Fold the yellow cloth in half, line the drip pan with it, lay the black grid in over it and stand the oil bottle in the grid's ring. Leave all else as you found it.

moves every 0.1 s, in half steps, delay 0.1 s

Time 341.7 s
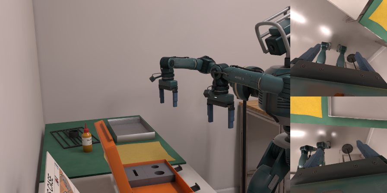C511 R525605716500600500450500586110e581561765 L571606610500600500450500587110e621562555

hold
B501499499
B503496498
B505492496
B508488494
B510484492
B513481491
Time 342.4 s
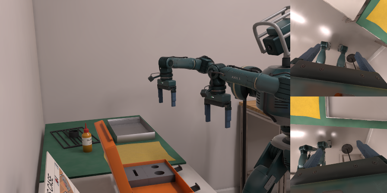C511 R523605719500600500451499587110e579561767 L567606612500600500451500587110e617562557

B516477489
B518474487
B519471485
B521468484
B523466483
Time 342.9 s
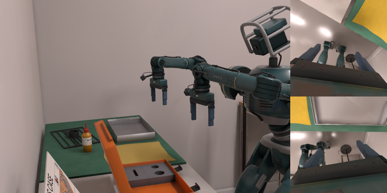C511 R512605731500600500454500589110e571561777 L552606623500600500455500589110e600562566

B524464482
B525462481
B526460480
B527460479
B527459479
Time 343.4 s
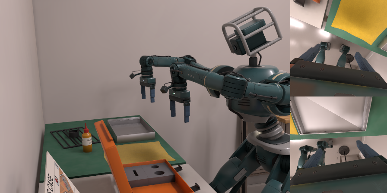C511 R497605752500600500460500592110e558561793 L530606641500600500461500592110e573562581

B527459479
B527459480
B526460480
B526461481
B525463481
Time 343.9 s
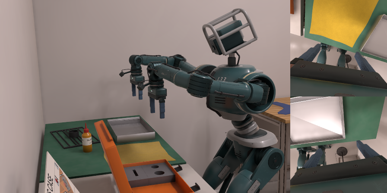C511 R482605776500600500467500595110e546561813 L506606663500600500468500595110e545562599

B524465482
B522467483
B520469485
B519472486
B517475488
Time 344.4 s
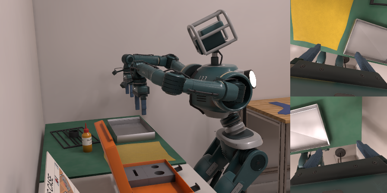C511 R470605797500600500473500596110e537561830 L487606683500600500474500597110e523562617

B515479489
B512482491
B509486493
B506490495
B504494497
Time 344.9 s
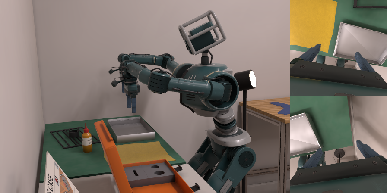C511 R464605810500600500477500597110e532561840 L477606695500600500478500597110e510562628

hold
hold
hold
hold
hold
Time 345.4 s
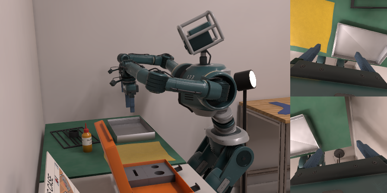C511 R463605811500600500478500597110e531561841 L476606697500600500478500598110e508562629

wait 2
R502502499498500501500
R504506499496498499500
R507508496494496500500e506514504
R508510493493496498500e508514506
R510512491491496499500e506522506
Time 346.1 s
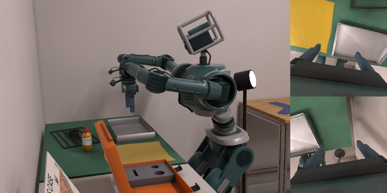C511 R464606811500600498476502597110e532564842 L475606697500600500478500598110e508562629

R509516489489494499500e504532507
R507518483487492500500e504536507
R507522477487490498500e497542505
R507522468485490499500e495542504
R507522462485488499500e487544500
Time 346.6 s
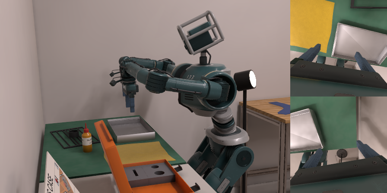C511 R466610807501599488471512595110e533572844 L475606697500600500478500598110e508562629

R504520454487486498500e483548499
R502520447487482498500e475546494 Le500498500
R499518439487480498500e467540490
R499512433489478499500e464536486
R500508429492476501500e458536480
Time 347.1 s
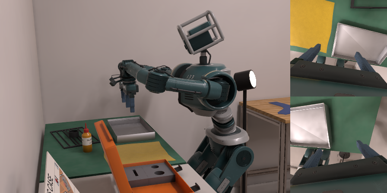C511 R467616795505597476458524588110e528583842 L476606697500600500478500598110e508562629

R499502425494474502500e453526478
R500496422495472504500e446518471
R501490424499470504500e446508471
R502488428502470506500e445498467
R502484430504470507500e448488469
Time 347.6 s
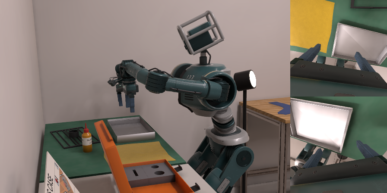C511 R467616778509596473440527575110e515589836 L475606697500600500478500598110e508562629

R504482436506470506500e449486466
R506480441509472508500e450478464
R507478449509474510500e458472467
R507480456511476509500e464468472
R507480464513478508500e465466469
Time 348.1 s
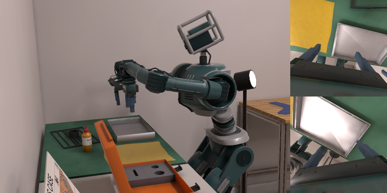C511 R468611760509598483419517557110e502584827 L475606697500600500478500598110e508562629

R507482470513482508500e470468472
R505484475511484509500e479468475
R505486482511488509500e483472480
R504488486509490508500e489474485
R503490489508492506500e489480487
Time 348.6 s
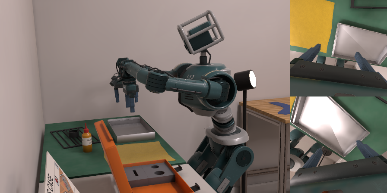C511 R469607752503600495410505544110e495576820 L476606697500600500478500598110e508562629

R502494493505494503500e492486488
R501496496503496501500
hold
R500498500
hold
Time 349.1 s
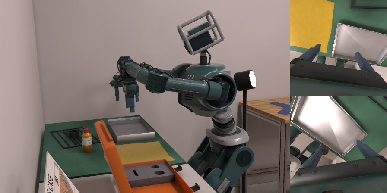C511 R469605751500600500408500540110e493573818 L475606697500600500478500598110e508562629

hold
R503508478500496500460 L505506482500512500460
R506516454500490500460 L508514460500524500460
R507526426502482499460 L512522435500538500460
R509532411500478500460e457502432 L514526420500548500460
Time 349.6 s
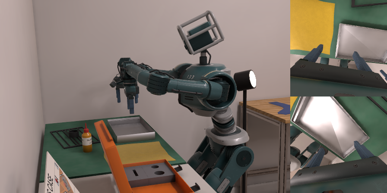C511 R470607745500600500407500536090e491573815 L477608691500600500489500599091e509563626

R513536399500476500460e455504420 L516530408500554500460
R514534394501474502467e458502409 L517530404500556500466
R513536391500474500500 L519532403499558498500
R511536393498474501500 L520530405499558498500e555522436
R511536393498474501500 L518530406500558500500e563518435
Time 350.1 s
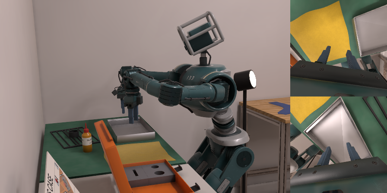C511 R473616718500600501401500514045e479575793 L481615668500600501538499593046e520571607

R513538393498474501500 L517532404498558501500e565520441
R513538393498474501500 L519534403497558499500e567520447
R512538395498474501500 L519532403499558498500
R510534400498476501500 L520530405500558500500
R510530408500478500500 L518530406500556500500
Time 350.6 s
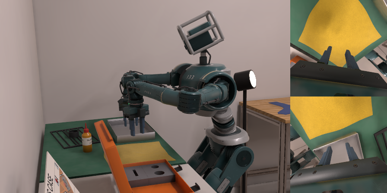C511 R476626690500600500400500490044e475578767 L485624643500600500579499562044e537576591

R506524429501484502500 L516528413500554500500
R505518452499488503500 L514526420500548500500
R501508477498494501500 L512520439498538501500
R499502492 L509514457498528501500
L505508477
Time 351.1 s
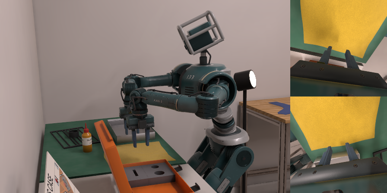C511 R477631676500600501402500479044e477581751 L489630623500600500597500525044e553580584

L501502491
hold
hold
L500500500
R500504500 L500504500
R498520501 L499520498
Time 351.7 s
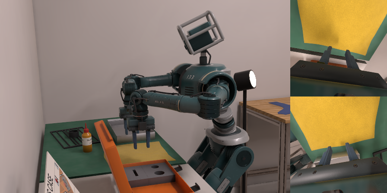C511 R477631676500600500402500479044e477581751 L489631621500600500598500521044e555580583

R496538499500498500500 L500538494
R495550497 L501552491
R497552497500498500500 L500554494500498500500
R499544498 L501544497
R498534501 L500534500e498502501
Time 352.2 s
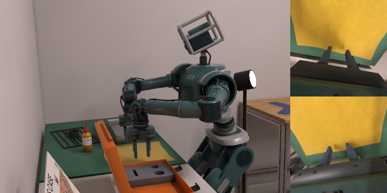C511 R476641676500600500402500478044e478586751 L489641619500600500598500522044e555584583

R500528500 L500526500
R500522500 L500522500
R500514500
hold
hold
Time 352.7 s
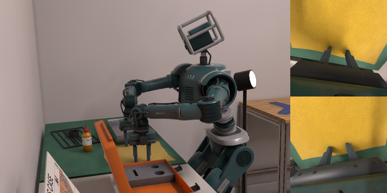C511 R476646676500600500402500478044e478589751 L489646619499600500598501522044e555584583

R499510498500500500490 L501508502501500497490
R499510498500500500490 L501508502501500497490
R499508498500500500490 L501508502500500500490
R498508501500500500490 L502508499500500500490
R499510503500500500490 L502508499502500499490
R499510503500500500490 L499508498501500497490
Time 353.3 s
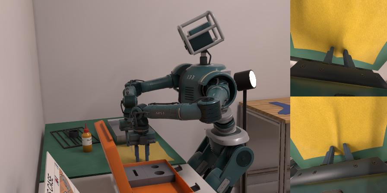C511 R476646676500600500402500478025e478589750 L489646620499600499597501522026e555584583

R499510503500500500490 L499508498499500498490
R498510501500500500492 L500508500500500500492
R498510501500500500493 L502508499500500500492
R498508501
R498504501 L502502499501500497495
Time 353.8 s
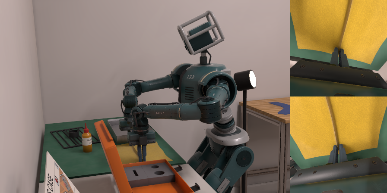C511 R476646676499600500402499478007e478589751 L489646620499600500597501522005e555584583

R498496501e499490503 L502496499
R501490502502500499495 L502490499
R501484502 L500484500
R500488500500500500500 L499488498
L499494498
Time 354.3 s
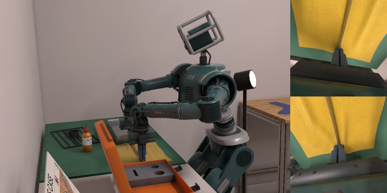C511 R476644676500600500403500478002e478587751 L489644620500600500597500522002e555584583

hold
hold
R499478503 L500476500
R499452503 L500452500
R500426500 L500426500
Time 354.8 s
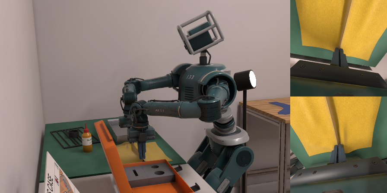C511 R476640676500600500403500478002e478587751 L489640619500600500597500522002e555583583

R500414500 L499414498
R500406500 L499406498
R500404500e503444497 L500406500
R500404500 L500406500
R499406504 L499406504e485464507
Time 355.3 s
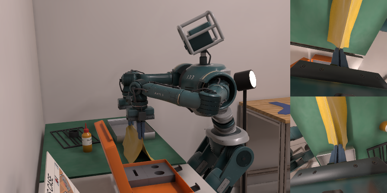C511 R476617676500600500403500478002e478575750 L489617619500600500598500522002e554577583

R501410523e504442513 L500410521
R502420546e502440537 L504420545
R504450577e497448575 L506450576e466460519
R508478601e495464602 L508478601e459462524
R510496615e497486614 L510496615e450472529
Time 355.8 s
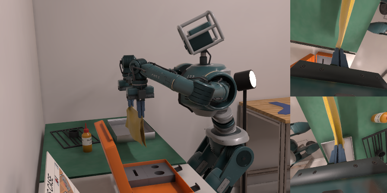C511 R477598687499600500403499477002e478561758 L490599631500600500597500522002e548568587

R511502618e502504615 L511502618e442480534
R511504616e507512613 L511504616e436482542
R511504618e516514613 L509506619e433480551
R509504619e526516611 L509506619
R509504617501500497500e536516610 L509506617
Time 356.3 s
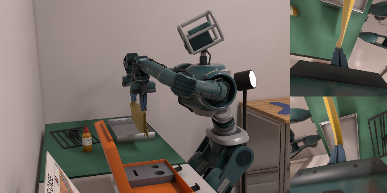C511 R480599718499600499403499477002e480561788 L493599661500600500598500522002e533561597

R511504616e544522608 L509504619
R511502616e553522605 L509504619
R509502617 L509504619
R508502615 L511506616
R509504611 L509504613
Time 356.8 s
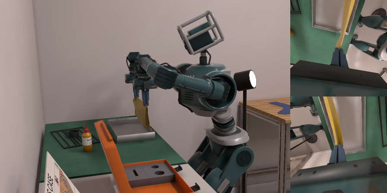C511 R483600748500600499403500477002e493566816 L496600691501600499597500522002e516556617

R508502601 L508504603
R506502578 L507504580501500502500
R505502555 L503504556e488488548
R503500528 L501502529
hold
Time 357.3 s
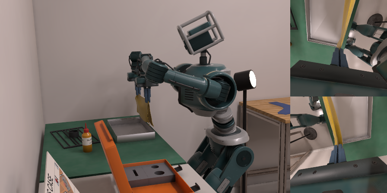C511 R485600768500600500403500477002e510572833 L498600711500600499598500522002e508553637

hold
hold
hold
hold
hold
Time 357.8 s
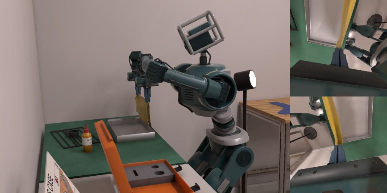C511 R485600769500600500403500477002e511572834 L498600713500600500598500522002e508552638

hold
hold
hold
hold
hold
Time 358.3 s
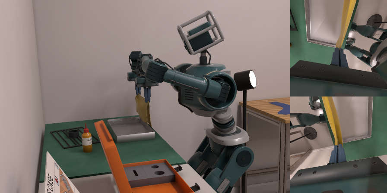C511 R485600769500600500403500477002e511572834 L498600713500600500598500522002e508552638

hold
hold
hold
hold
R499522498 L501522497
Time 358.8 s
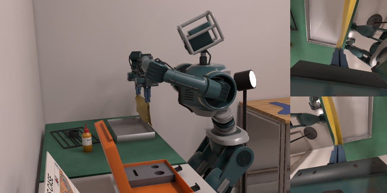C511 R485600769500600500403500477002e511572834 L498600713500600500597500522002e508552638

R499544496 L499544496
R490560495 L489560493
R477562493 L476560491
R463558489 L463558489
R452552488e481506487 L454554488
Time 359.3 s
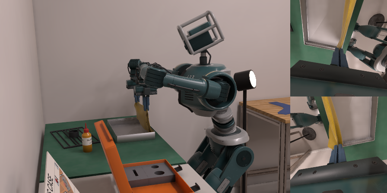C511 R482613767501600500403501477002e511575834 L495613711500600500597500522002e506558637

R450550489 L451550486
R450548489 L452548488
R453548490 L452548488
R455546490 L455546490
R457544491 L458544488e496522501
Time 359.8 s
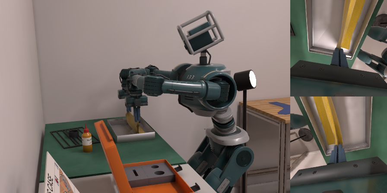C511 R469625765501600500403501477002e505578830 L482626708500600500597500522002e504567636

R459542490 L461544490e497518503
R461542492501500502500 L461542490
R461542492 L463540491
R463540491 L463538491
R466540492 L466540492
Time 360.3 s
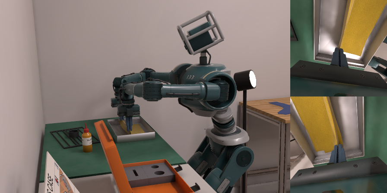C511 R459636762500600500403501477002e499582825 L472637706500600500597500522002e503573638

R470534493 L470536491
R475528495 L475530494
R485516499 L485516494
hold
hold
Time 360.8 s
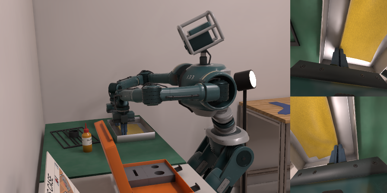C511 R453643761500600500403500477002e496585822 L466644704500600500597500522002e503578639

hold
R498502501500500500515 L497500499500500500515
R496502499 L495500497
R484498495 L484498497
R475488494 L475490495
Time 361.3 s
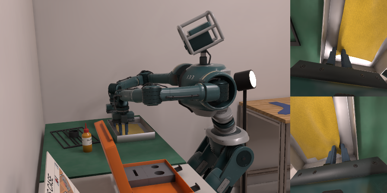C511 R452644761500600500403500477017e496585821 L465644704500600500597500522017e503578639

R479462494 L480464496
R491438497e494474496 L491438499e499466504
R497434499e499472498 L498434501e503458501
R500452500e500480500 L498450501e503470501
R500476500 L498474501
